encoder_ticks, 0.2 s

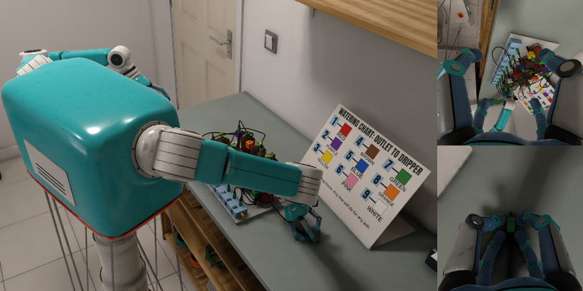R joints 53 43 -90 78 44 -90 -75, 436 -418 20, 3 -69 -73, -72 49 -50, 24, tips 0 -19 123, 19 0 123, 0 18 123, -19 0 123. L joints 27 71 -31 124 84 -64 -87, 395 254 238, 22 -49 -84, 74 65 -18, 99, tips 0 56 123, 56 0 123, 0 -56 123, -56 0 124. Torso joints 585. Base. Camera -406 -787 1003, 60 54 -59, 67 -74 0
2649,2537,1024,2937,2548,1023,1196,24,0,-19,123,19,0,123,0,18,123,-19,0,123,2353,2854,1698,3463,3001,1323,1055,99,0,56,123,56,0,123,0,-56,123,-56,0,124,585,0,0,2048

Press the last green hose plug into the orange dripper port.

2647,2531,1022,2927,2548,1025,1193,29,0,-19,123,19,0,123,0,21,124,-20,0,124,2354,2853,1698,3462,3001,1322,1055,100,0,56,123,56,0,123,0,-56,123,-56,0,123,585,0,0,2048
